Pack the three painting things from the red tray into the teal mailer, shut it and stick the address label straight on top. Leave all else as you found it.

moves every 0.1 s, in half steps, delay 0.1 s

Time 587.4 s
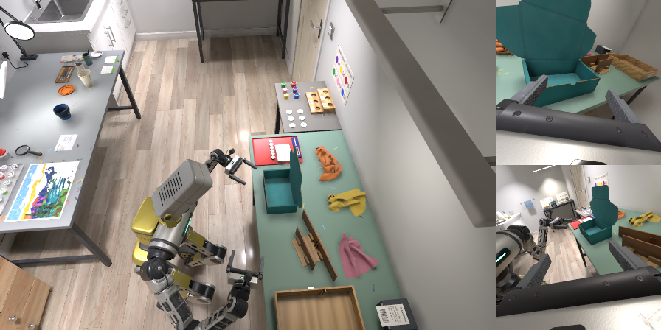C553 R502806368517519597598504482110e446849302 L505832485585518451451497413110e418880494

hold
R500496500 L500496500
R500486500e500486500 L500486500e500486500
R500474500e500472500 L500474500e499472497
R500462500e500462500 L500462500e500462500
R500454500e503456499 L500454500e504458506
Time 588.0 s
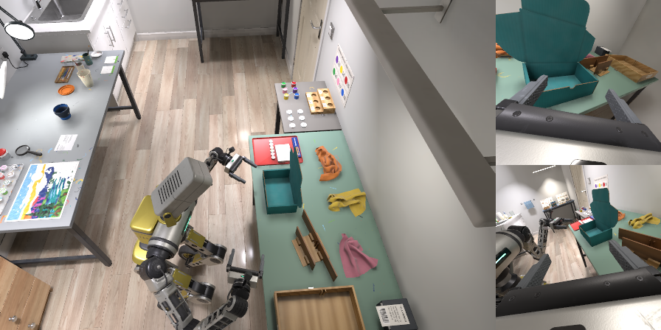C553 R502800368517519597598504482110e446844302 L505827485585518451451497413110e419874495

R500450500e504454500 L500450500e505456509
R500456500e502458501 L500456500e502458505
R500460500e500460500 L500460500e500460500
R500460500e500460500 L500460500e501460498
R500460500e500460500 L500460500e499460497
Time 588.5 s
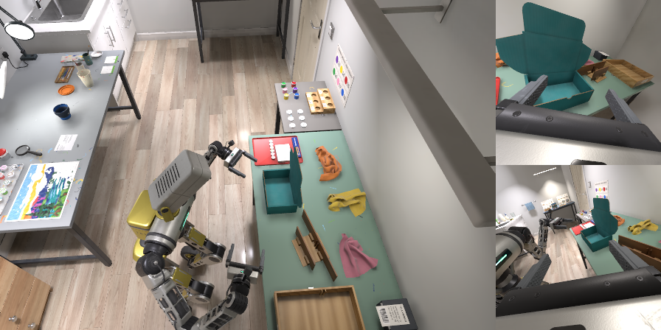C553 R502788368517519597598504482110e447832302 L505814485585518451451497413110e419863496

R500462500e498460499 L500462500e499460497
R500460500e500460500 L500460500e500460500
R500460500e500460500 L500460500e500460500
R500460500e500460500 L500460500e500460500
R500460500e500460500 L500460500e500460500
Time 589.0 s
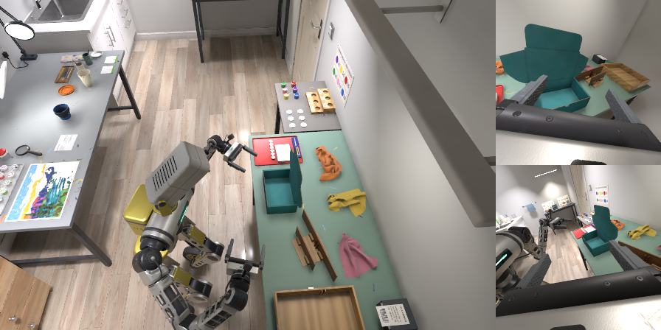C553 R502777368517519597598504482110e447820302 L505803485585518451451497413110e419851496

R500462500e500462500 L500462500e499460497
R500466500e497464501 L500466500e496462494
R500476500e493470502 L500476500e493468486
R500488500 L500488500e496482490
hold
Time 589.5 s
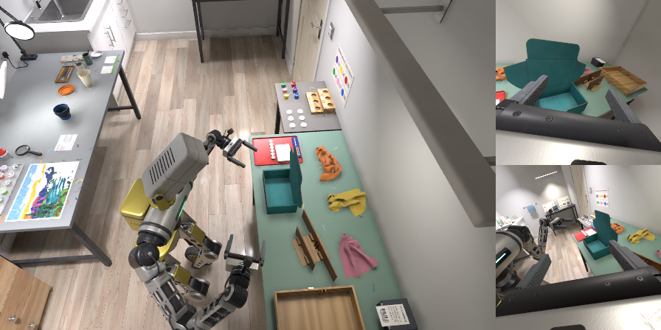C553 R502769368517519597598504482110e446812302 L505795485585518451451497413110e418842494

hold
hold
hold
hold
B500500502
B500500507
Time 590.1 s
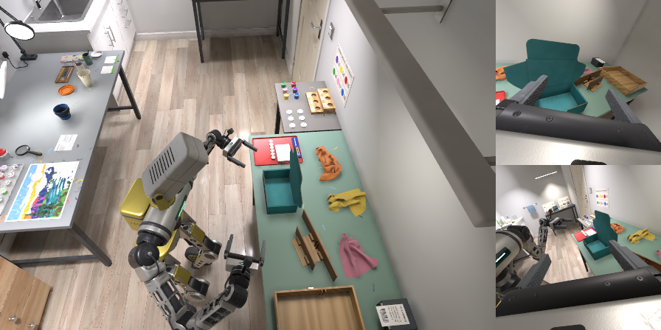C553 R502769368516519597598504483110e446812302 L505795485585518451451497413110e418843494

B500500514
B500500521
L499500502 B500500528
B500500534
B500500540
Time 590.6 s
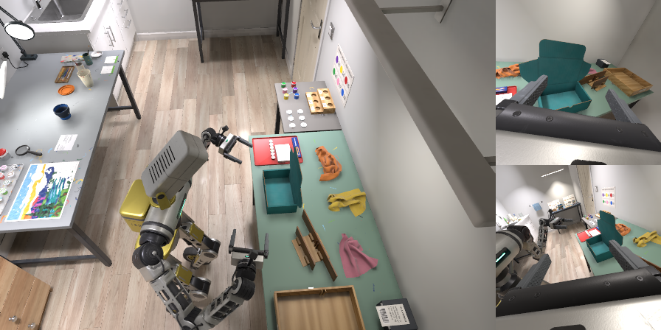C553 R506769377508519598600504491110e456812306 L498795494589518459459497409110e411842495

B500500545
R499498502 B500500551
B500500556
R501500503 L499500502 B500500561
B500500565
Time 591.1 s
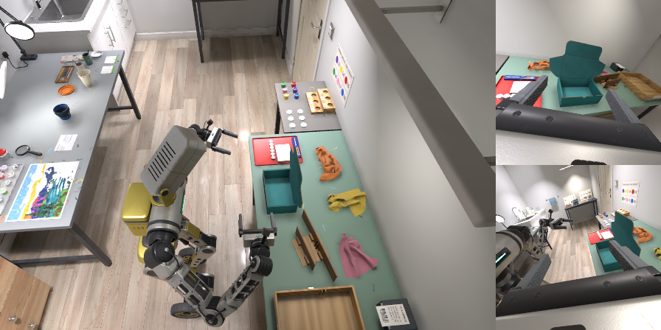C553 R510769398487519597599504512110e476812318 L479795511596518478478497402110e393842494

B500500569
B500500572
B500500576
B500500578
B500500580
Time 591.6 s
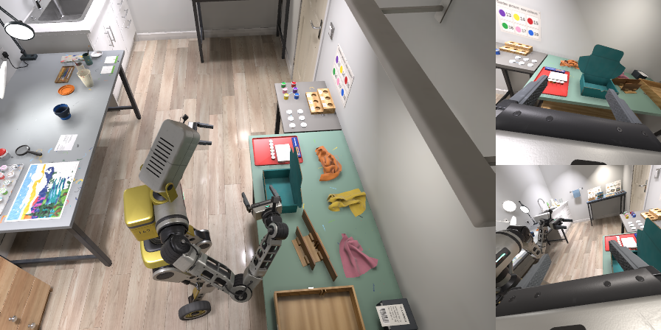C553 R510769428460519590592504540110e500812342 L448795527598518506507497400110e371842486

B500500581
B500500582
B500500582
B500500582
B500500581
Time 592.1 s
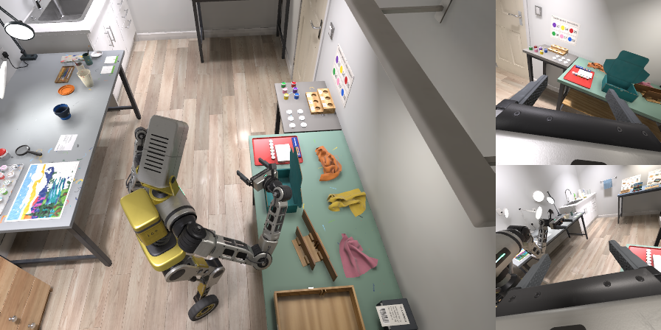C553 R499769459434519573575504566110e517812374 L409795534591518537538497407110e349842471

B500500580
B500500578
B500500576
B500500573
B500500569
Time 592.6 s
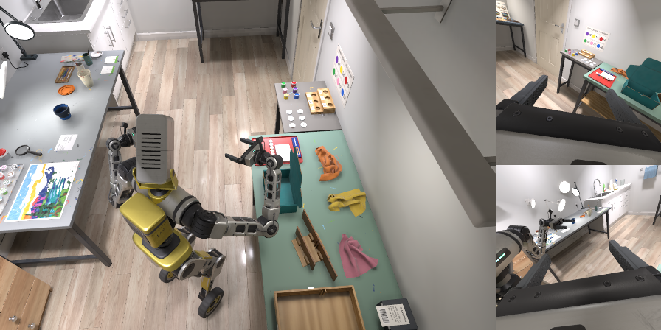C553 R481769485416519550552504586110e523812409 L372795529576518562563497423110e333842451

B500500565
B500500561
B500500556
B500500551
B500500546
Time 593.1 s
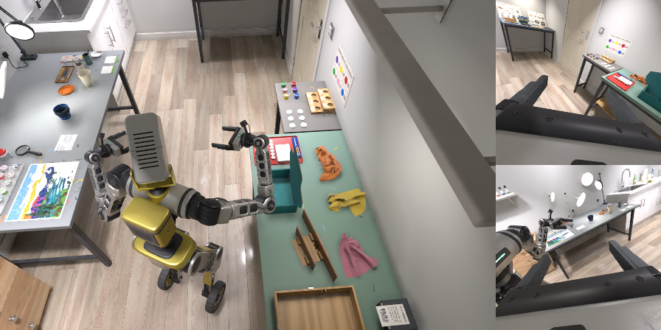C553 R462769499406519530531504595110e520812435 L346795518560518578579497439110e326842433

R502500499 B500500540
L502500501 B500500534
B500500528
B500500521
B500500514
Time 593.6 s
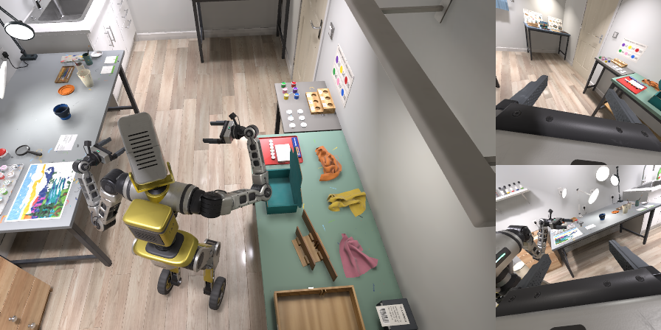C553 R451769505403519518519504598110e516812449 L334795510550518585586497450110e324842423

L502500501 B500500508
B502500503
B511500500
R502500501 B524500499
B537500500
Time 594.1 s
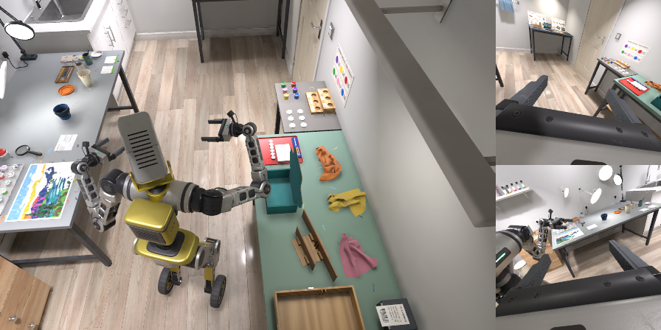C553 R451768510403519517518504598110e517812455 L334795513549518585587497451110e325843427

B547500500
B555500500
B560500499
B561500499
B559500500
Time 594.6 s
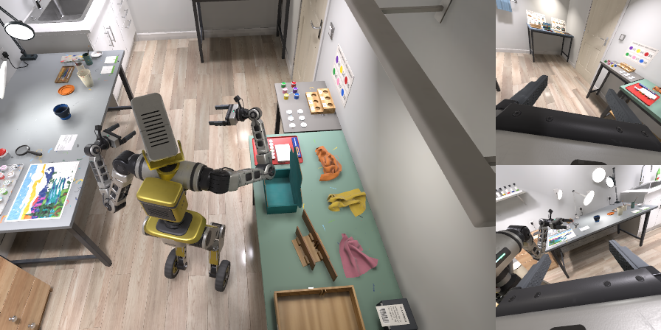C553 R458769541403519517518504598110e524812484 L341795544549518585587497451110e332843457

B554500500
B547500500
B537500500
B526500500
L499498497 B513500500
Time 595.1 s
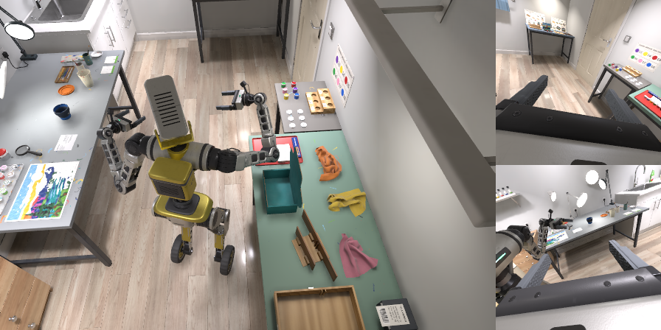C553 R464769564403519517518504598110e530812508 L347795567549518585587497451110e337843480

B503500496
B498500487
B499500475
L502500501 B500500463
B501500452
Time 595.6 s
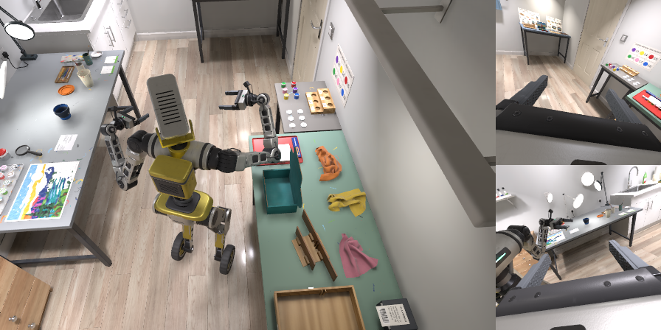C553 R470769561405519524525504597110e532812500 L354795572555518581583497445110e339842487

R503500499 L502500501 B501500443
B501500435
B500500430
B500500427
B500500426
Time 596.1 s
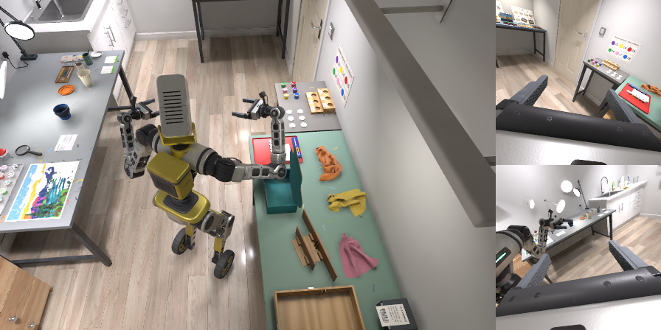C553 R492769545414519547548504587110e537812471 L382795586574518565567497425110e346843507

B500500426
B500500430
B500500435
B500500443
B500500452
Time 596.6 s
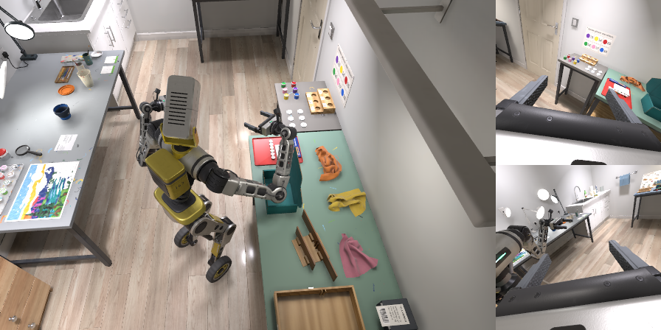C553 R510769524429519568569504572110e533812441 L414795592588518544545497411110e358843525

B500500462
B500500474
L498500501 B500500486
R499500502 L496500501 B502500492
B509500485
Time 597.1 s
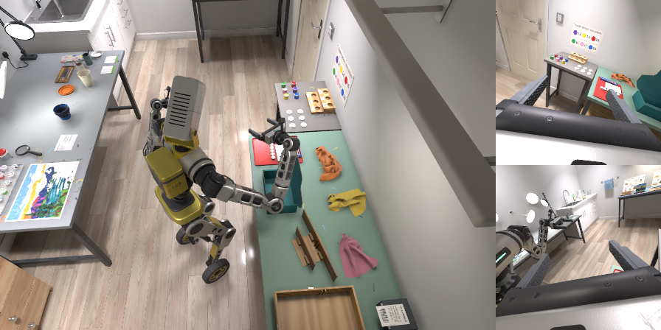C553 R514769516435519574576504565110e530812431 L425795592592518535537497407110e364842531

L502500499 B518500470
R504502501 B528499455
L504500501 B535498443
B539498435
R501500497 L503500501 B540497432
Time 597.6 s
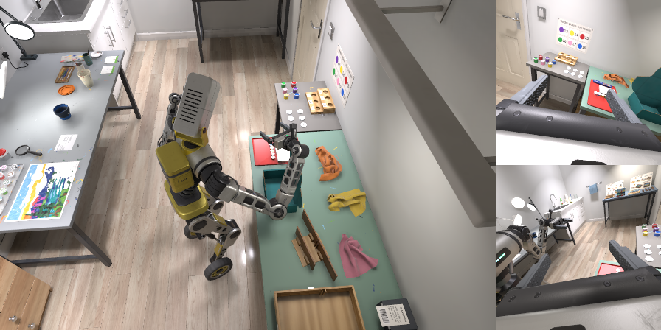C553 R534769507450519584586504551110e535812421 L461795598597518518519497402110e389842549

B539497433
B536498438
R500500500 B531499447
L497500500 B524499459
R498500501 B515499474
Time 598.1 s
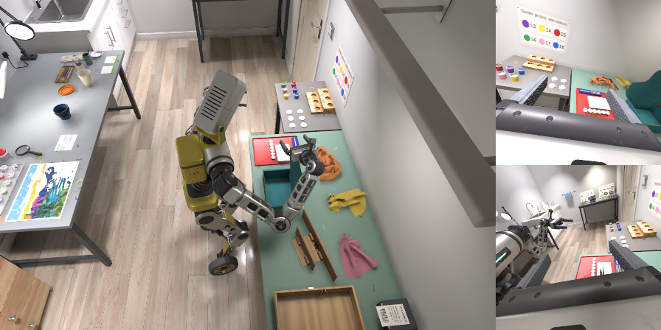C553 R556769491469519593595504530110e537812406 L504795596598518497497497400110e423842564

B506500490
R497498503 L493500501
L494500502
hold
hold
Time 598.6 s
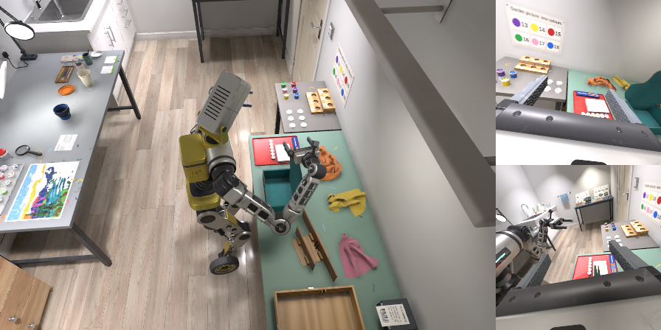C553 R557769490471519594596504529110e538812406 L507795596598518495496497400110e425842564

hold
hold
E492500
E469499
E437497
E405495
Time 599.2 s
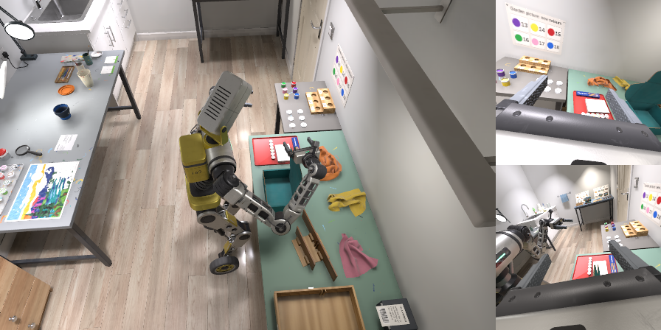C553 R557769490471519594596504529110e538812406 L507795596598518495496497400110e426842564

E383494
E376494
E387494
E413496
E449497
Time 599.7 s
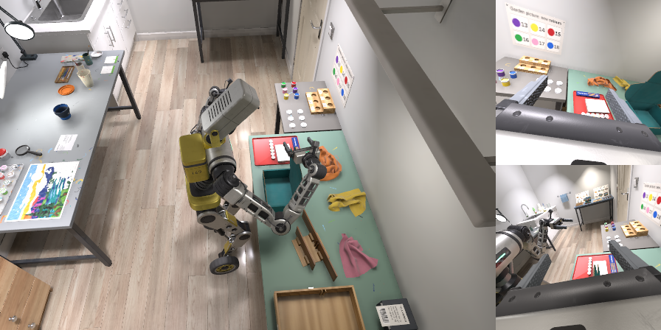C553 R558769490471519594596504529110e538812406 L507795596598518495496497400110e426842564

hold
hold
hold
hold
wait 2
L508514490506510506495
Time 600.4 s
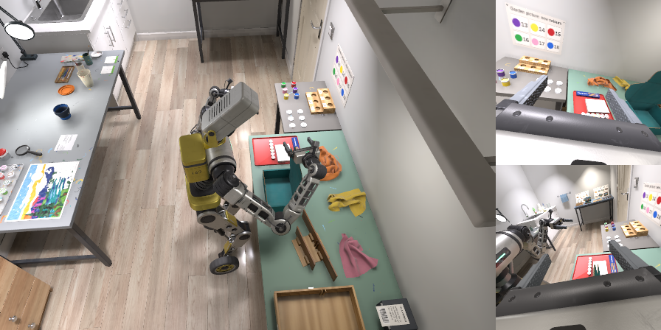C553 R558769490471519594596504529110e538812406 L507795596598518495496497400110e426842564

L519528483513520513490
L523536481517526517500
L521538479517526517495
L521536479517526517500
L521536479517526517495
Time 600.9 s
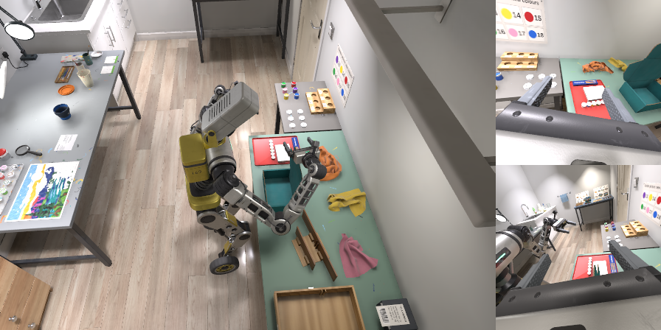C553 R557769490471519594596504529110e538812406 L513804590591534477472509404095e425839572

L521536481517526517500
L521536481517526517495
L521536481517526517500
L521536481515526517495
L521534481515526517500
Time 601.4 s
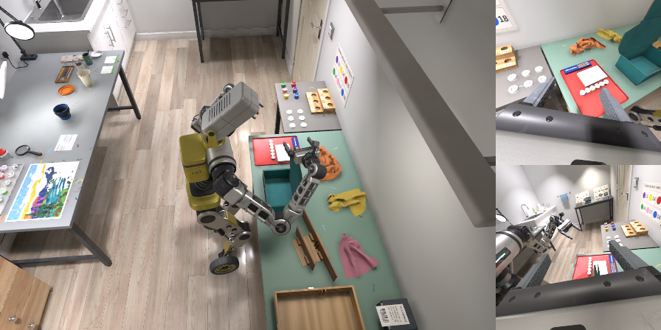C553 R558769490471519594596504529110e538812406 L519814585576553462447517417080e427833584

L519534483517526517494
L519536483517526517500
L519536483517526517495
L519534485517526517500
L519534485517526517495
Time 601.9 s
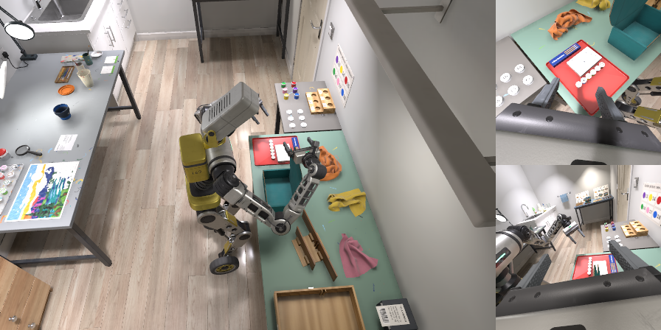C553 R558769490471519594596504529110e538812406 L524824580555571456425519437069e433823597

L519534485517526517500
L519534485517526515495
L519534485517526515500
L517534487517524517495
L517534487515524517500
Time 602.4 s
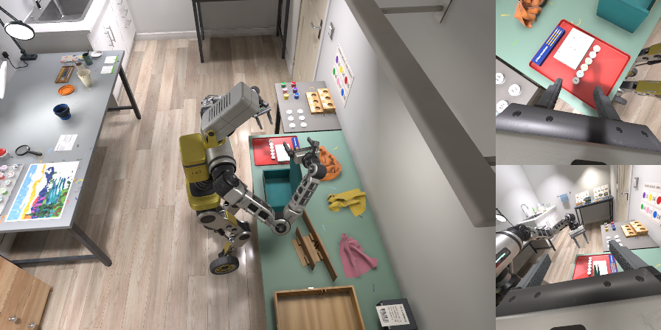C553 R558769490471519594596504529110e538812406 L529834576532585458409514461054e445813607

L517534487515526517495
L519534487517526517500
L519532487517526515495
L519530487515526515500
L516528489515522515500
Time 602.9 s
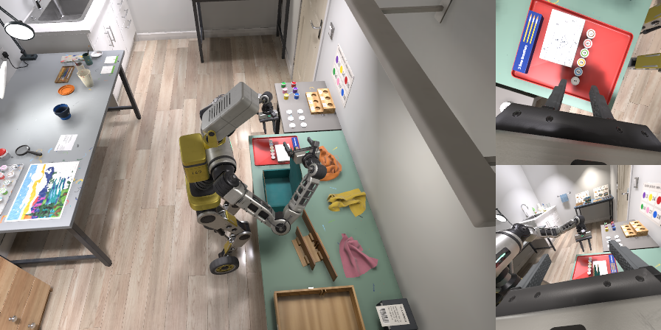C553 R557769490471519594596504529110e538812406 L534843572508594467401503486044e463814605

L510516494510514508500
L502504498
hold
hold
L502528496
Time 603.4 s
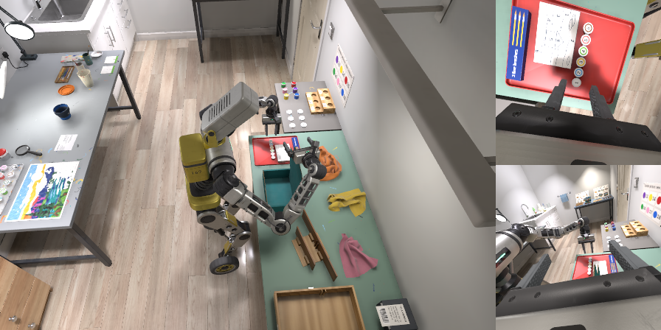C553 R558769490471519594596504529110e538812406 L536845572502596471400500493044e468815604

L504556492
L504562490
L502552492
L500544496
L500538500502498500500
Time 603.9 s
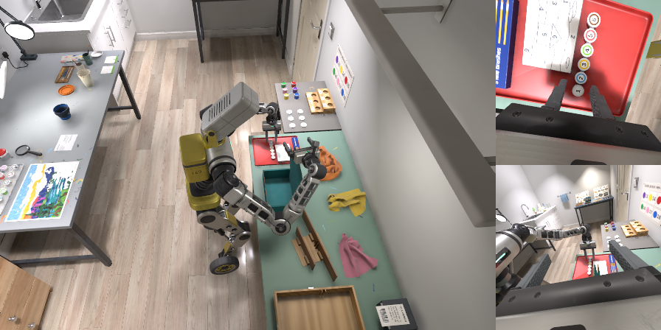C553 R558769490471519594596504529110e538812406 L536860570502596471400500493044e466819602

L500522500
L500506500
hold
L500500500500500498460
L500500500500500500460
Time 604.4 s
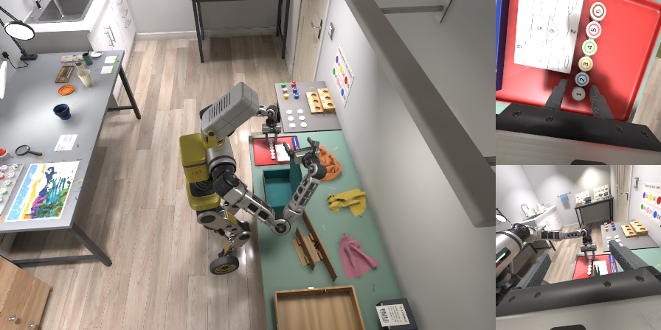C553 R558769490471519594596504529110e538812406 L536863570503596471400500492023e465820601

L500500500500500500477
hold
hold
hold
L500470500
L500442498
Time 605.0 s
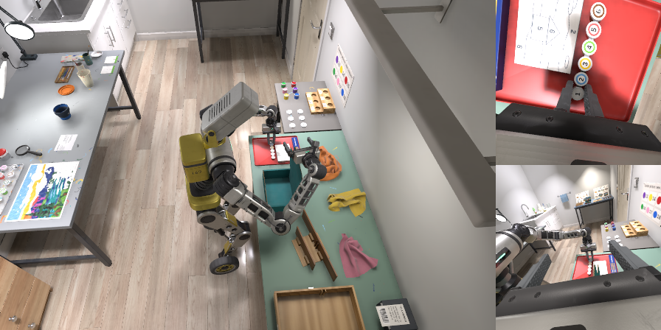C553 R558769490471519594596504529110e538812406 L536862570502596471400500492021e465819602

L503428482
L504428462e530480505
L505444434e540484500
L506464412e548490490
L506474404e553496482
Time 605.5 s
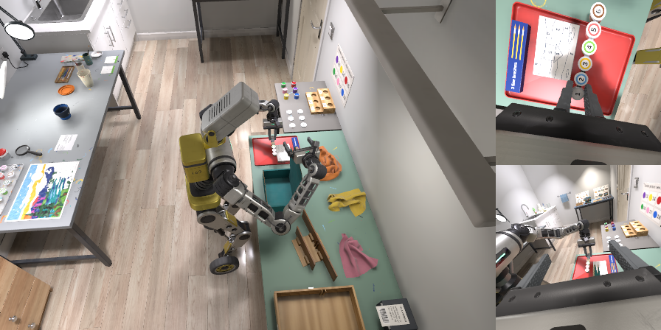C553 R557769490471519594596504529110e538812406 L537845559503596472400500492021e475815602

L506474406e557494478
L506478416e553492478
L505482434e543496478
L504490464
L501498488
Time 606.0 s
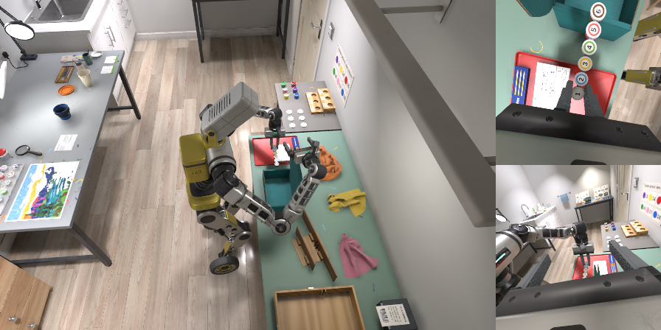C553 R558769490471519594596504529110e538812406 L539839537503596472400500492021e487814596

L500500500498500500500
hold
L500500496
L503500466e521500487
L505500434e541492476
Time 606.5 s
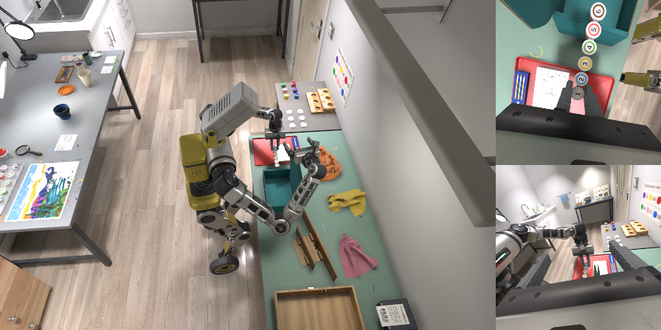C553 R557769490471519594596504529110e538812406 L539839535503596471400500492021e489814595

L508500410e556498456
L508500396
L509500392
L509498392
L509502390
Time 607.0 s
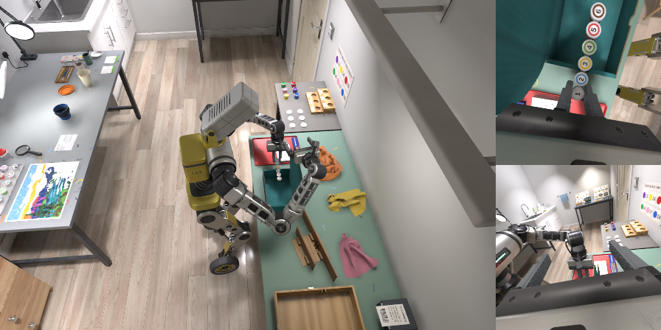C553 R558769490471519594596504529110e538812406 L541839508502596471400500492021e505815578

L508510396
L507536420
L504562448
L501580476
L500584494e472536497
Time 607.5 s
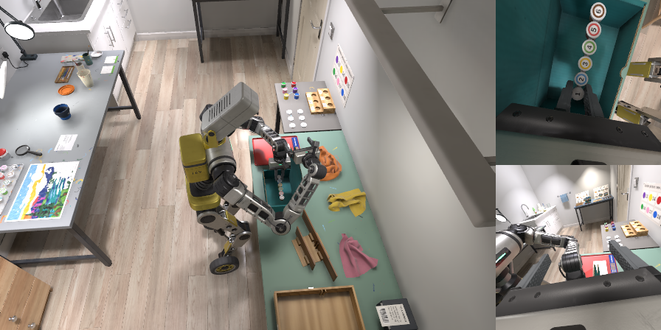C553 R558769490471519594596504529110e538812406 L543849486502596471400500492021e510819563

L500570502e476530499
L500548502500500500515
L500524502
hold
hold
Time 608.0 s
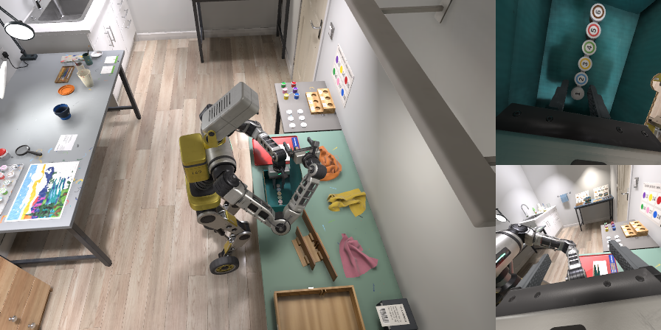C553 R558769490471519594596504529110e538812406 L543863486502596471400500492036e506824563

L500500500
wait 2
L500472504
L500440510
L499418518
L497412530500500500515
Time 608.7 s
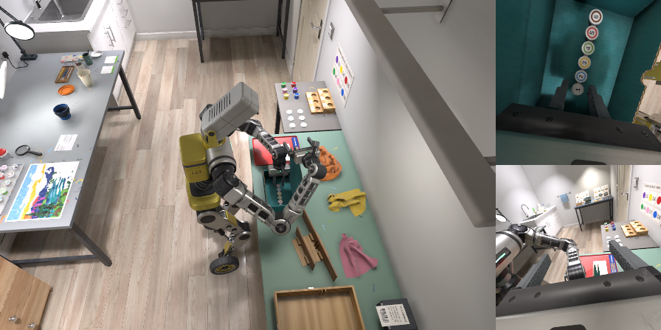C553 R558769490471519594596504529110e538812406 L543854488503596471400500492036e509819565

L496428554
L493454580500500500518e482486557
L492480596e463496569
L492496600500500502517
L492500602
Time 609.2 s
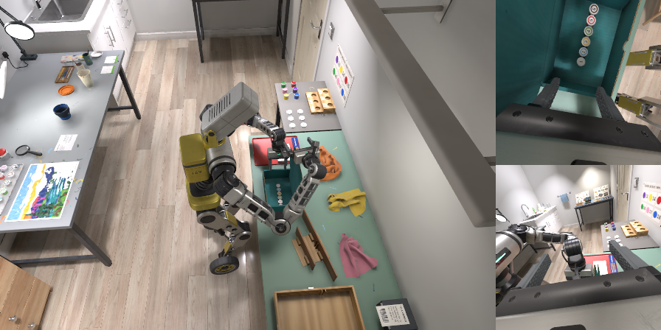C553 R558769490471519594596504529110e538812406 L541840508503596471400501492083e502815582

L492502602500500500519
L496502600496500500500
L504504596490500500506
L514510585480500499500
L525514571470500499500
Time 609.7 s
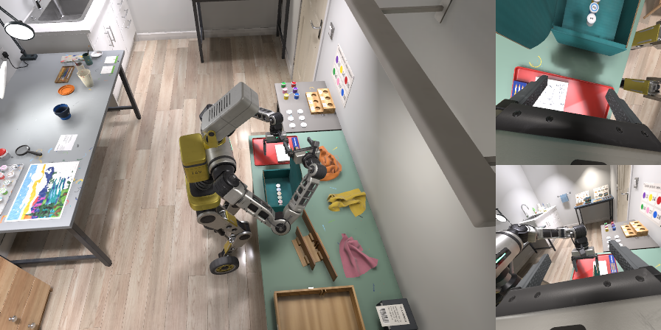C553 R558769490471519594596504529110e538812406 L541841535504594465400501491110e484812599

L532514551466498497500
L533514535466498497500
L533514525466498497500
L533512523466498497500
L533510521466498497500
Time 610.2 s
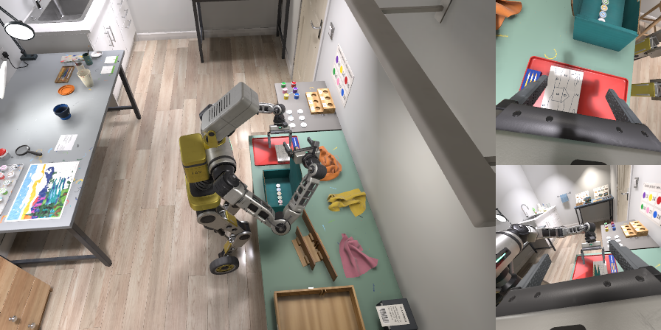C553 R558769490471519594596504529110e538812406 L549845547507577437401500490110e477815601

L529510519470498497500
L517508513482498497500
hold
hold
hold
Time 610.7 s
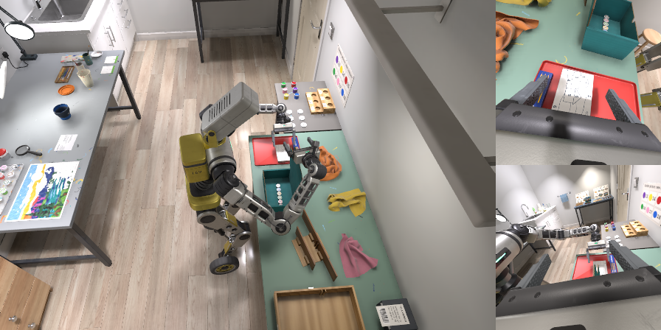C553 R557769490471519594596504529110e538812406 L554846550509564424401501489110e478817599

L501522486502502502497
L501544474502502502495
L501546474
L501538484
L500532492
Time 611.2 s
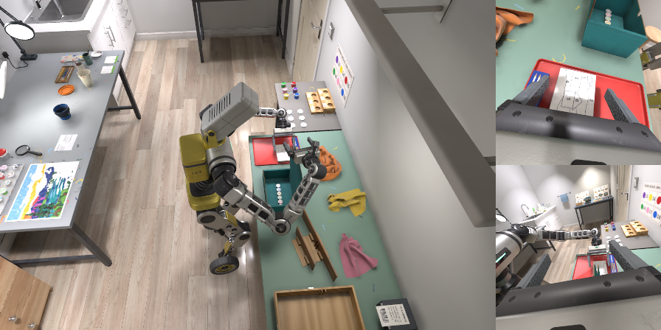C553 R558769490471519594596504529110e538812406 L555854546508565424401500490105e479821596

L500526496
L500524500
L500522500
L500514500
hold
